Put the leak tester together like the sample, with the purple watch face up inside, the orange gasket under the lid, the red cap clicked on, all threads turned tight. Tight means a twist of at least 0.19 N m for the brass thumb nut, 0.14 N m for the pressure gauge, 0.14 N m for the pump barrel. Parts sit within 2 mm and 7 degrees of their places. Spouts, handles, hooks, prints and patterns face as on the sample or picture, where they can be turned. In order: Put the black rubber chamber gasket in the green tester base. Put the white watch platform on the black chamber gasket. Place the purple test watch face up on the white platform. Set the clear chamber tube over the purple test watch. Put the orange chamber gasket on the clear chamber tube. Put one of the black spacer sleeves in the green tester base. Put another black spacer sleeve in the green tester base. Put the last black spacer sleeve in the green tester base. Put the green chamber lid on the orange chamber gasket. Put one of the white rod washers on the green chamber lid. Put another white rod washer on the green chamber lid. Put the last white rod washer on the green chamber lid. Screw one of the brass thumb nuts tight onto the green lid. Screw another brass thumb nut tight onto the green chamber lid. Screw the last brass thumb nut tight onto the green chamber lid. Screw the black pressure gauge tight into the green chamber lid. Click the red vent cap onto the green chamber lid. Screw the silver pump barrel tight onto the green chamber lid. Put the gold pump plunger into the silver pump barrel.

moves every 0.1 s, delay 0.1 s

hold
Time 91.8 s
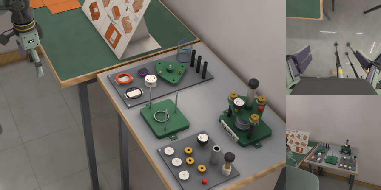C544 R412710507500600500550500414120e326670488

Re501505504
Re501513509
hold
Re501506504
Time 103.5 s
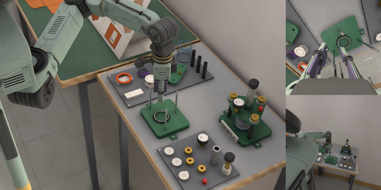C544 R515722498500600499495499400052e446677554

R495470525500507501500e485493502
R495487526501509500500
R494503529501512500500
R493518532500512500500
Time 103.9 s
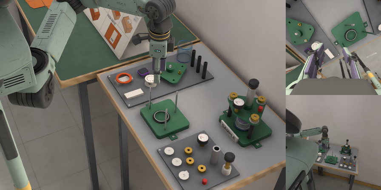C544 R513718510500600500480500402055e439678556

R492527538500510500500e473514510
R491530539501509500500e470506507
R492528535501509500500e476510506
R495525525500508500500e484514505
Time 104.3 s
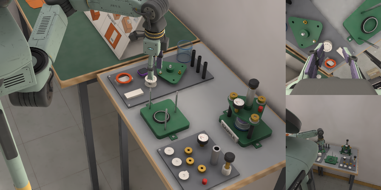C544 R510730525500600500468500405055e428684560

R497519514500505500500
R498510506501503500500
R499503502
hold
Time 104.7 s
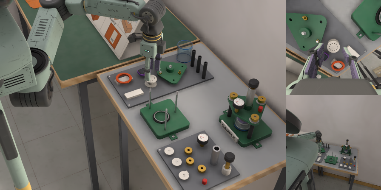C544 R509735529500600500463500407055e425687561

hold
R501506499
R501513499
R500516499
R500513500
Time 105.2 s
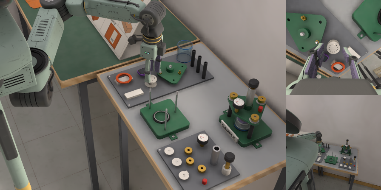C544 R509738528500600500463500407055e426689561

R500508500
hold
hold
R500499500500500500485
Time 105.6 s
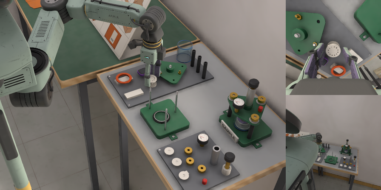C544 R509741528500600500463500407055e426690561

hold
R500500500
hold
hold
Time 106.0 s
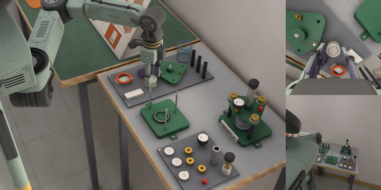C544 R509741528500600500463500407042e426690561

hold
R500499500
R501491496
R502481490e506487497
R504472480500499500500e512481495
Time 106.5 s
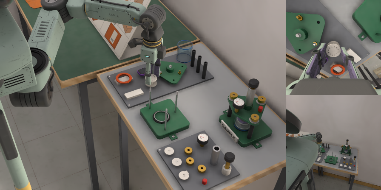C544 R509737526500600500463500407042e427688561

R506466471e517477493
R507464465e523476490
R507464462e525476488
R507464461499499500500e525476486
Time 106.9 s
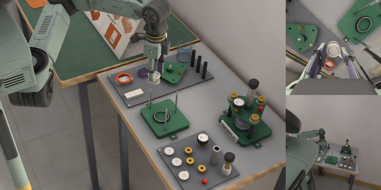C544 R512720510500600501464500407042e436677557

R507467460e524476485
R509475455500499500500e529478483
R509490453500499500500e530484483
R509511457e528494486
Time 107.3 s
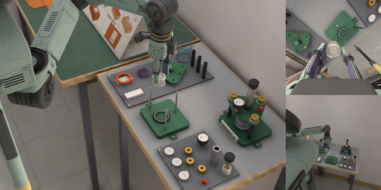C544 R516712490500600500465500406042e448668549

R507531468e522505493
R503543483e514515501
R501547494e507520506
R500539499e503517506
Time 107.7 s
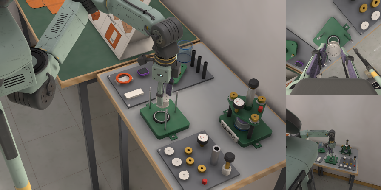C544 R517730484500600500465500406042e455673548

R500526500
R499512500
hold
hold
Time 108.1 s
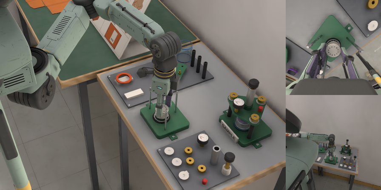C544 R517735484500600500465500406042e455676549

R500500500
hold
R501502500
R501504501500499500500
R500506501
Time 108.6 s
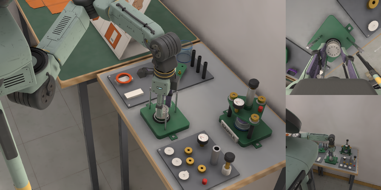C544 R518736484500600500466500406042e456676550

R500506500
R500505500
R500505500
R500505500
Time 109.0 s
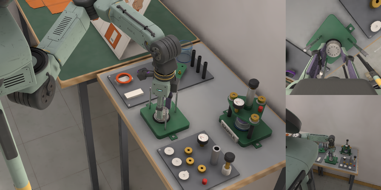C544 R518738484500600500466500406042e456678550

R500504500
R500503500
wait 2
R500501500
R500500500500500500511
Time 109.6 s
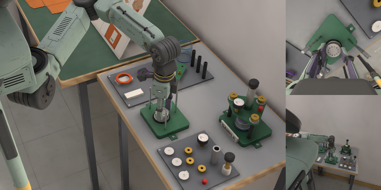C544 R518739484500600500466500406042e456678550

hold
hold
hold
R500498500
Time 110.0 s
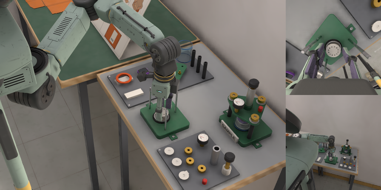C544 R518739484500600500466500406053e456678550

R500491500
R499481502e496490498
R498471506e492486498
R497465511500497501493e488485499
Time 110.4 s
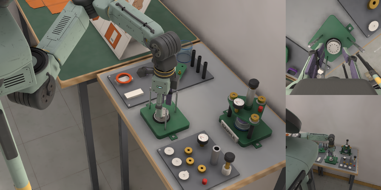C544 R517731485500600500466500406053e454674550

R496465519500492500500e482485501
R493471526500487500500e476487504
R491478532500484500500e473491506
R491484534500484500500e472494506
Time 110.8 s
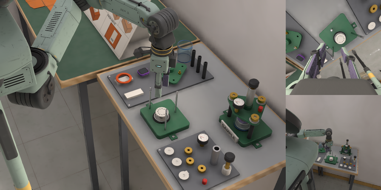C544 R514718495501600500483500401046e444669551

R492491532500484501500e474495505
R493499528500484501500
R492508532500483500500
R490515537500483500500
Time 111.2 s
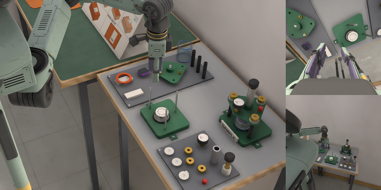C544 R510718511500600499511499401046e433669554

R489519538501484500500
R489521539501484500500e473508506
R490520538500484500500e475506504
R490520538500484500500e478508504
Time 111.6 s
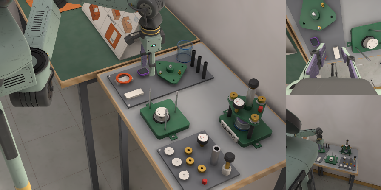C544 R506727528500600500535499406046e421673557

R490521538500485500500e480511504
R491521534501486500500e483510503
R493519526501488500500e488508502
R496515515500491500500e493504501
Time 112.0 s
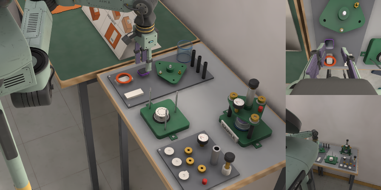C544 R502736541500600500553500415046e414678558

R498508507e497502500
hold
hold
hold
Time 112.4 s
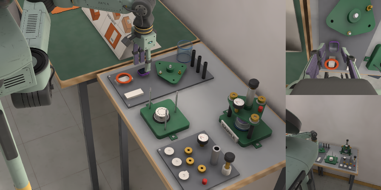C544 R502737542500600500554500416046e413678559

hold
hold
R501507499500501500500
R501514499500502500500
R500517499
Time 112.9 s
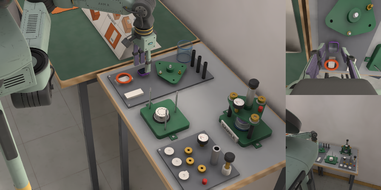C544 R502741542500600500553500415046e413680559

R500515500
R500509500
hold
hold
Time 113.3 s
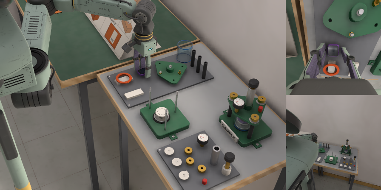C544 R502744542500600500553500415046e413682560

R500499500500500500484
hold
R500500500
hold
hold
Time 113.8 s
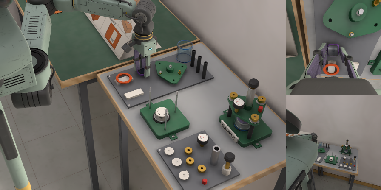C544 R502744542500600500553500415033e413682560

hold
R500499500
R500491499
R501481496e501488497
R505474484500501500500e508482495
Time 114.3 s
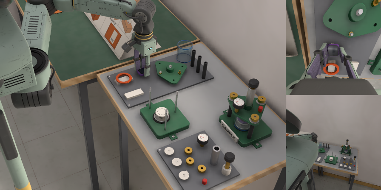C544 R502741542500600500553500415033e413680559

R508471469
R511472460500502500500
R512474457500502500500e528497498
R512474455500502500500e531498498
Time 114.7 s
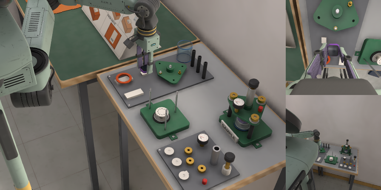C544 R507728526500600500551500414033e422674557

R512475455e531490493
R512475455499502500500e530483489
R512477455e534491490
R512482453500502500500e540499490
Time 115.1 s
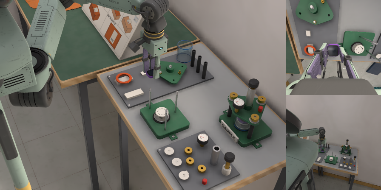C544 R511718508500600500549500413033e436669553

R512491453500502500500e539497487
R512505455499502500500e535496486
R511520462499502500500e533511492
R507535476e527528500
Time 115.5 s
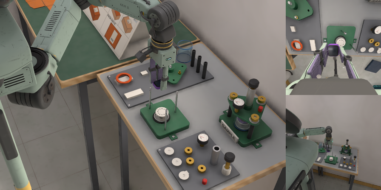C544 R516716488500600500546501411033e452670548

R503544489
R500537497
R499524500
R500513500
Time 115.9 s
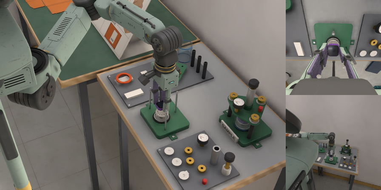C544 R517732484500600500546500411033e457679550

hold
hold
hold
R500500501
R500502502
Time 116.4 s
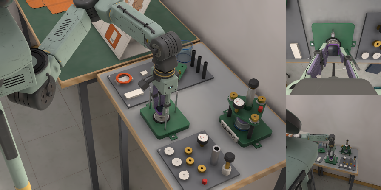C544 R518734484500600500546500411033e457680550

R500504501
R500505500
R500504500
hold
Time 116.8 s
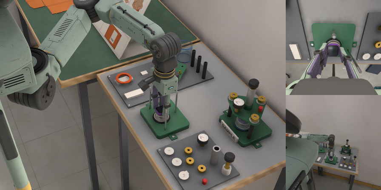C544 R518736484500600500546500411033e457681551

hold
R500500500500500500510
hold
hold
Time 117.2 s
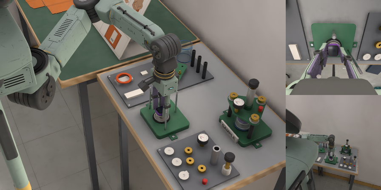C544 R518736484500600500546500411043e457681551

hold
R500498500
R500490500
R500480500
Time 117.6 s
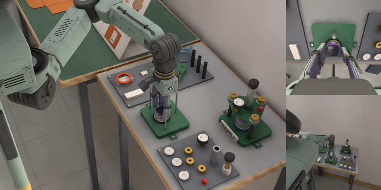C544 R517733484500600500546500411044e457680550

R500467500e497483496
R500457502e496479494
R504457513500503500500e494484497
R508465527500505500527
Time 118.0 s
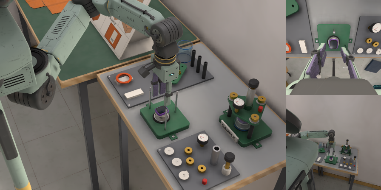C544 R519716488500600500543500410044e455673549

R512480540500507500500
R514494546500509500500
R515501550501510500500
R515503551501510500500e492511507
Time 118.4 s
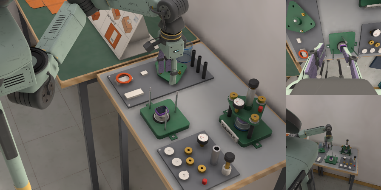C544 R525713508500600500531500405067e451677552

R515505550501510500500e489500504
R515506550500510500500e490495502
R515505551501509500500e494500502
R515505552501509500500e499506502
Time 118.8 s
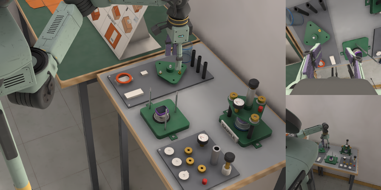C544 R530715527500600499518499402071e447677553

R515506550501510500500e504508501
R515506550501510499500e507506500
R515506549501509499500
R515507551501509499500
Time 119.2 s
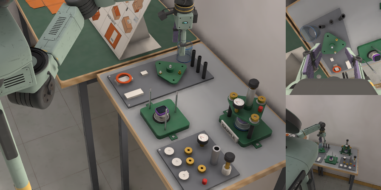C544 R537717551500600499502499400071e450680553

R515510547501509500500
R513514542501509500500
R509517528
R505517515502503499500e502506501
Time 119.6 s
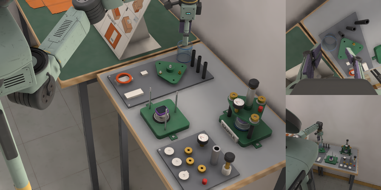C544 R542723567500600499492499400071e456684552

R503511505e499502501
R501504501501500500500
hold
R500500500
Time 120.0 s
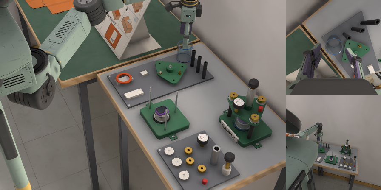C544 R542725567500600500492500400071e456685552

R500501500500501500500
R500508499500504500500
R501515498500506500500
R501518499500505500500
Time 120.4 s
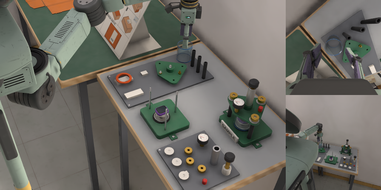C544 R542728567500600500487500401071e456687553

R500517499
R499511500
R500504500
hold
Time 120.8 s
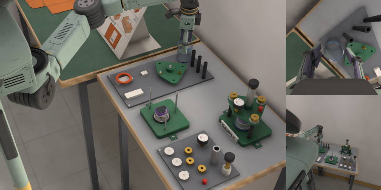C544 R542733567500600500485500401071e455690554

R500500500500500500484
hold
hold
hold
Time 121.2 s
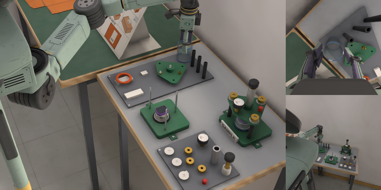C544 R542733567500600500484500401058e455690554

R500498500
R500490500
R500480500e501486496
R500467499
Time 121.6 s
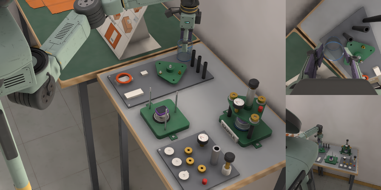C544 R542729567500600500485500401058e455687553

R499457495
R496458484
R492463472
R488475462500501500500e487486501
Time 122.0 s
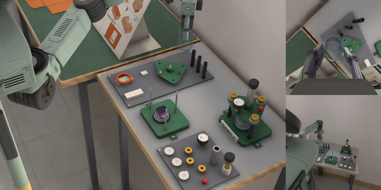C544 R540710558500600501484501401058e455679551

R486487455e485490503
R485493452499501500500e487495504
R485495451499502501500e491496502
R485495452e494495500
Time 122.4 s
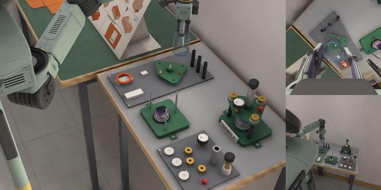C544 R533707537500600501482501402058e450675552

R486495451499501500500e497495499
R486494450499501500500e499494498
R485494450e501493497
R485495451499501501500e504491495
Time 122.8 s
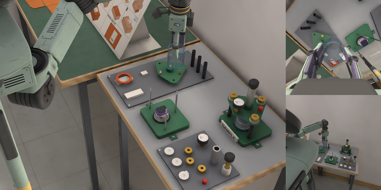C544 R528704519500600501481501402058e449672551

R485495450499502501500
R486495450
R486497451499501500500
R486503452499501500500e509492492
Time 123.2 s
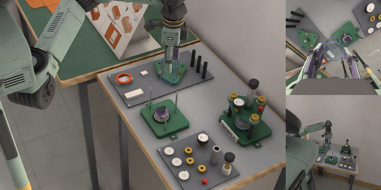C544 R521702497500600501479501402058e452669548

R487511457499502500500e510495493
R492525470e509505498
R496537484e505513504
R499534495
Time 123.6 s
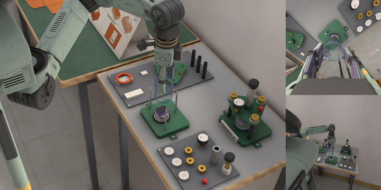C544 R518714484500600500477500403058e455670547

R500523499
R500512500
hold
hold
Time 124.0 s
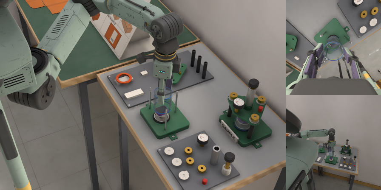C544 R518719484500600500478500403058e456673548

hold
R499502500
R499506499
R499512499
R500516500
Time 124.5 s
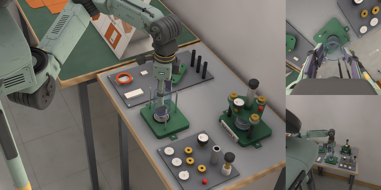C544 R517723484500600500477500403058e456674549

R500516501
R500514500
R500510500e499501501
R500506500
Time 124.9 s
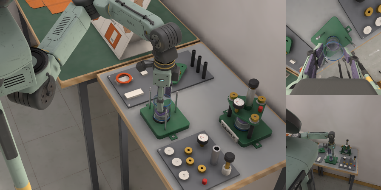C544 R517728484500600500477500403058e456677549

R500505500
R500505500
R500503500
hold
